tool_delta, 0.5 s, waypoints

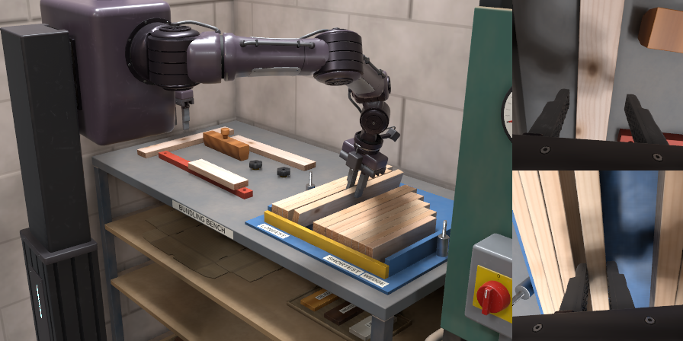R 240 623 1489, -16 97 19, 63 25 -73, 19. L -258 607 2029, 0 100 -1, 66 -1 -75, 59. Base. Camera 685, 0 36 93, 100 1 0

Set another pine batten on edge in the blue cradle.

R489497503500500500515 L503497561500501500500 B500500500
